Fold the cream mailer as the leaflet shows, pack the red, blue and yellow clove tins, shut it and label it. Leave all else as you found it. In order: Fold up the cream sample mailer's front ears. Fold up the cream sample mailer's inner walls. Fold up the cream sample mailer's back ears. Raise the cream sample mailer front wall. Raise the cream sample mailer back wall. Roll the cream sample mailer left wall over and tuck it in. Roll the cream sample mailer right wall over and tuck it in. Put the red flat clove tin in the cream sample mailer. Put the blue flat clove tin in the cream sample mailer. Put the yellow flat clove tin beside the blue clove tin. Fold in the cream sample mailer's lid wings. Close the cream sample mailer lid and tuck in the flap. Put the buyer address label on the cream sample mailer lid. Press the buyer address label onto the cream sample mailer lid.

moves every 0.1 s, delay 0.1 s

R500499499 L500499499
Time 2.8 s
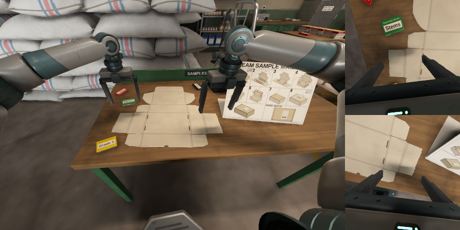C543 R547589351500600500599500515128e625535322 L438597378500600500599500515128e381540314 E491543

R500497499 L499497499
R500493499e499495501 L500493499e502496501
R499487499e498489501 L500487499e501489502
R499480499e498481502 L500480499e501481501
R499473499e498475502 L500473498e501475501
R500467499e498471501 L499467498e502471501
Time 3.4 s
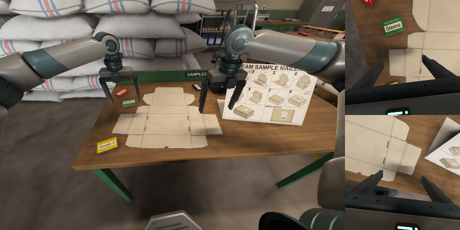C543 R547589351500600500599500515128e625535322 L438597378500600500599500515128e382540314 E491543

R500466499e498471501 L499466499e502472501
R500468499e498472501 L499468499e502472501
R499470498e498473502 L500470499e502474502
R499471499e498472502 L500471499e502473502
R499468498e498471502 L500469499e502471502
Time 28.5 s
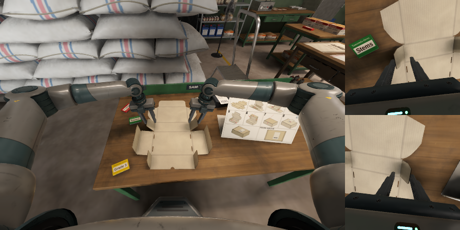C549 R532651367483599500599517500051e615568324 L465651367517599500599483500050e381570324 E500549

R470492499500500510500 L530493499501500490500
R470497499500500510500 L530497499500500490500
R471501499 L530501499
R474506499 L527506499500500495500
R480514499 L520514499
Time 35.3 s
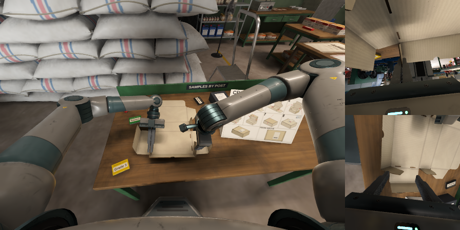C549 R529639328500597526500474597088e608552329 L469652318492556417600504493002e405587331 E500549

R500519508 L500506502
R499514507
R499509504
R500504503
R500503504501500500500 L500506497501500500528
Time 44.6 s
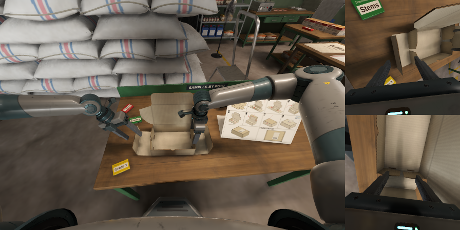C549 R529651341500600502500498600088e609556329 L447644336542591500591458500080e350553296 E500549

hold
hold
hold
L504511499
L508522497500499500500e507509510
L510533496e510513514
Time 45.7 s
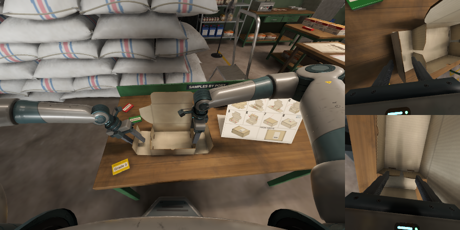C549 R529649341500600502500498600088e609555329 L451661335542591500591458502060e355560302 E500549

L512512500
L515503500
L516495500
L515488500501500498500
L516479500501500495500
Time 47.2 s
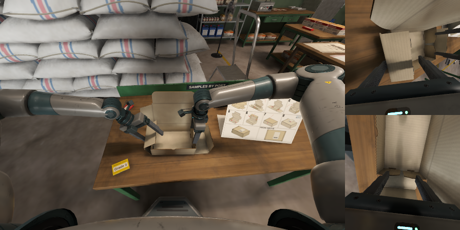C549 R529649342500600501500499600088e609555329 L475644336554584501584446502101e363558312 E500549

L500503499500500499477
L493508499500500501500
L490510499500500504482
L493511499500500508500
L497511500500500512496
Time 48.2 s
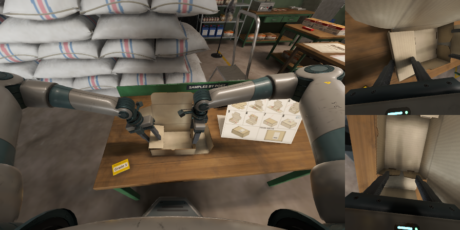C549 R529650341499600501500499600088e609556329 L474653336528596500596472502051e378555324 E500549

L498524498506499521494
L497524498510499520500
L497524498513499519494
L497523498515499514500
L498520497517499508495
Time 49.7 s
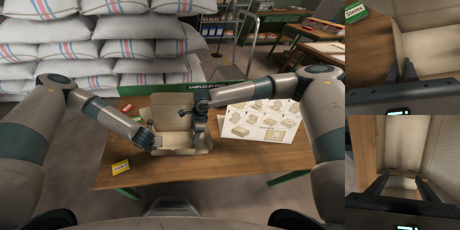C549 R529650341499600501500499600087e608556329 L469666334499594535600500502016e398565334 E500549

hold
hold
hold
hold
hold
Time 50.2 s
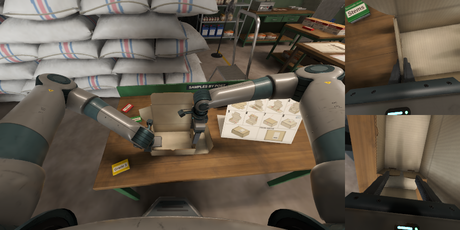C549 R529650341500600501500499600087e609555329 L469667334498594535600501503009e398565334 E500549

R499490494499504500500
R497475490498509501500
R493469487498515502500
R490471487499520502460e500486500 L500498499500500500500
R488481488499524502460e497490502
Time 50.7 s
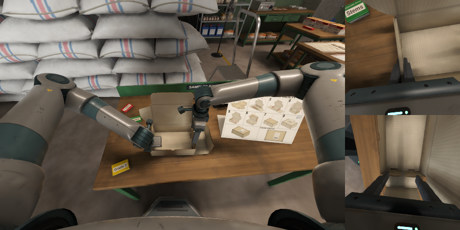C549 R528643338498600500510500600086e609553327 L469666333499594534600500502009e397565333 E500549

R487487490499525502460
R487490492498526503460
R488492493498525503460
R488493494498526503485
R487493495498526503500
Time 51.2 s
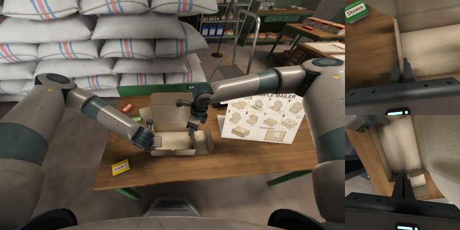C549 R523639335495600499543503590000e608551328 L469666333499594534600500502009e398565333 E500549

R485494497498526503500
R484495498498525503500
R483496500498525503500
R482497502498525503500
R481498505497525504500
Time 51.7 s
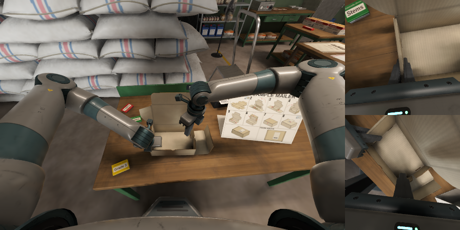C549 R517637335491600499571507570000e606552329 L469666333499594534600500502009e398565333 E500549

R480499508496525504500e489504505
R479500510496525504500e489505505
R478500512496526504500
R477501512496526504500
R476501512496525505500
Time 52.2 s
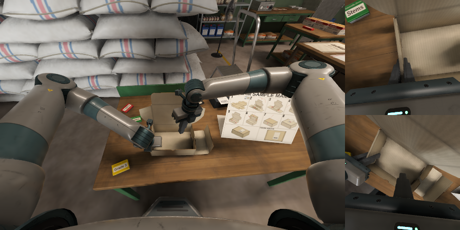C549 R509637339485599498590514540000e602554331 L469667333499594534600500502009e398565333 E500549

R474501513497525505500
R468501513497524505500
R456503511497521504500
R443506508497516504500e453512515
R432508505499510504500
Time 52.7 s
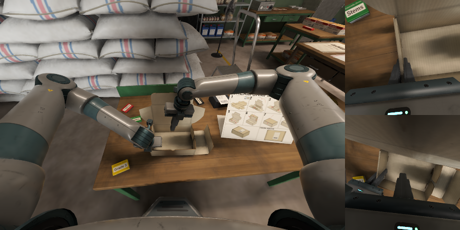C549 R496638344479598499597521508000e595558334 L469667333499594534600500502009e398565333 E500549

R428510503500505504500
R437515501
R452521500
R471524499
R487522499
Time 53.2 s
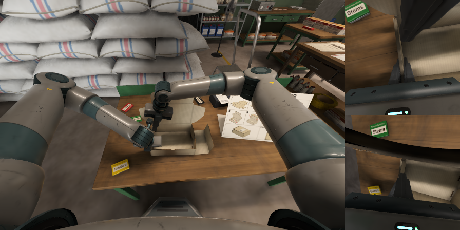C549 R472643346475597499597525502000e574563339 L469665333499594534600500502009e398564333 E500549

R498520499
R504517499500500501500e502509498
R506517499e503508498
R508520499e505511497
R508522500e502512498
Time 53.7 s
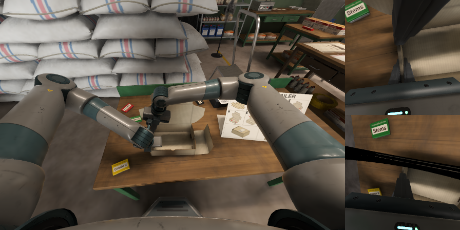C549 R469648346473596500596527502000e571568340 L469667334499594535600500502009e398566334 E500549

R508523500e501513498
hold
hold
hold
R509525500 L501497499499500500508
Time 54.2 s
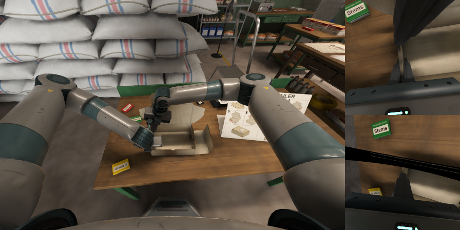C549 R469648347471596499596529502000e572568340 L469667334499594535600500502009e398566334 E500549

R510527500
hold
R510527500 L501497499500500500508
hold
L501497500500500500510
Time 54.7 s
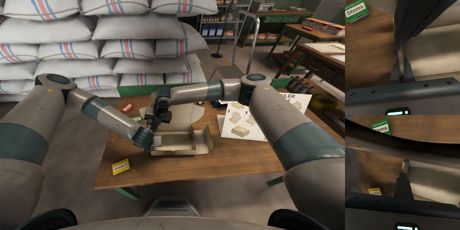C549 R470648347470595499595530502000e573569340 L469667335499594535600500502009e398565335 E500549

L501497500500500500506
hold
hold
hold
L500500500
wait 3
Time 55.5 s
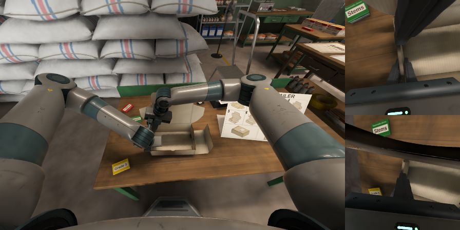C549 R470648347470595499595530502000e573569340 L469666335499594535600500502015e398565335 E500549

L500500501
L500501502
hold
hold
L500500501
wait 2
R509528500 L500500501
R510529500
hold
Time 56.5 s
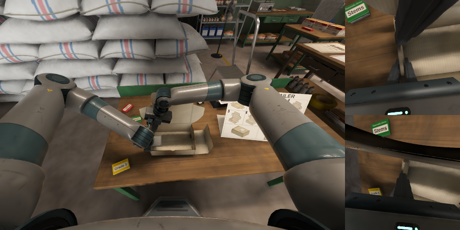C549 R470648347470595499595530502000e573569340 L469666335499594535600500502015e398565335 E500549

hold
hold
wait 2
R507523500 L500500501499500500496
R505518500
R503512499 L500500501500500500497
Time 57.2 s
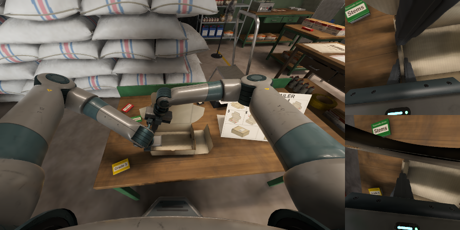C549 R470648347470595499595530502000e573569340 L469666335499594534600500502012e397565335 E500549

R502507499 L500500501500500500500
R501506499 L500500501500500500497
hold
R501506499
hold
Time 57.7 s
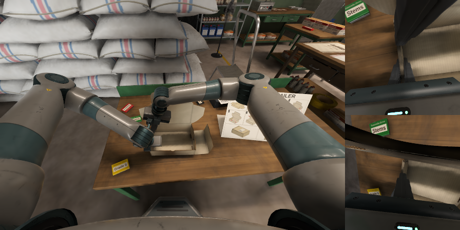C549 R470648346473596500596527502000e571568340 L469666334499594534600500502009e397565334 E500549

R503511499
R505515499
R507520499
R508525499
R509527499
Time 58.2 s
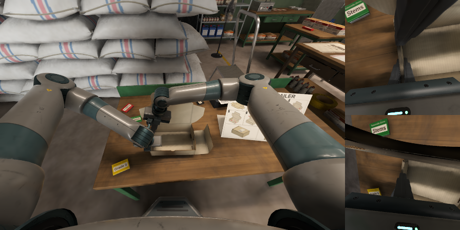C549 R470648347472596500596528502000e571568340 L469666334499594534600500502009e397565334 E500549

R509529499
hold
hold
hold
hold
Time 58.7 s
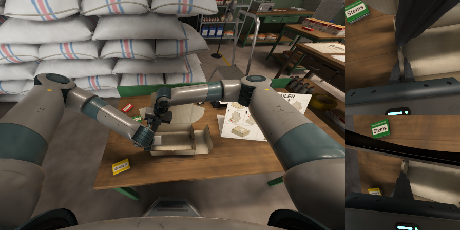C549 R470649347470595499595530502000e573570340 L469666335499594534600501502009e398565335 E500549

hold
L500500501500500499506
hold
hold
L500500500500500500500
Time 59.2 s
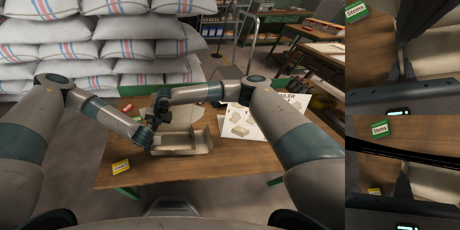C549 R470649347470595499595530502000e573570340 L469666335499594534600500502015e397565335 E500549

hold
hold
hold
hold
hold
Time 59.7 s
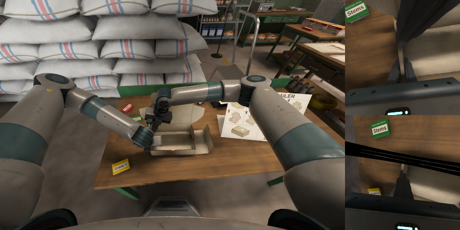C549 R470649347470595499595530502000e573570340 L469666335499594534600500502015e397565335 E500549

R505505499e492494502
R505484499500501495500e494483503
R518470499500501496500e509474502
R533460498500500499500e531471498 L501498499500500500492
R552464496501500501500 L501498497
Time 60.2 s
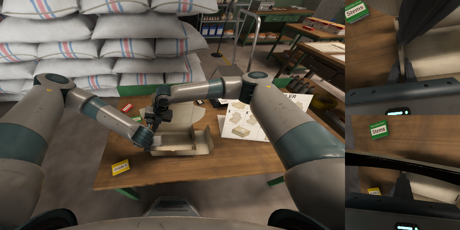C549 R473645346473596499596527501000e574567338 L469666334499594534600500502015e398565332 E500549

R564476495500500503540
R570486496500500503540
R572490497499500503540
R572491497499500503520e574496468
R572491496500500503500e571494464
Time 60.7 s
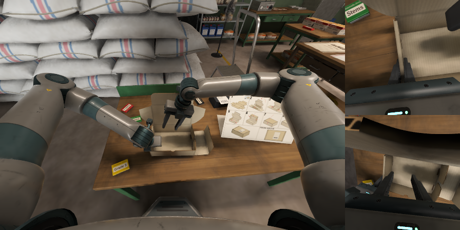C549 R500636345469595500595531501060e604560330 L469666334499594534600500502009e397565333 E500549

R571492494500500504500
R571493492500500504500
R571494489499500505500
R570495486499500505520
R569498484500499505500e559501440
